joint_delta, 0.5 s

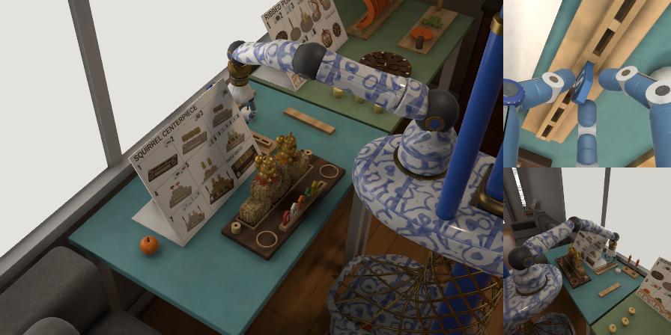R joints -19 72 -42 60 49 64 68, 667 9 66, 0 6 -100, -2 -100 -6, 25, tips 0 -21 147, 18 10 147, -18 10 146. Torso joints 563. Base. Camera -210 1245 1320, 40 -60 -70, -83 -55 -1

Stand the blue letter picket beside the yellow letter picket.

R501506503499502493499493t500505500i496498500m504498500 B500500500
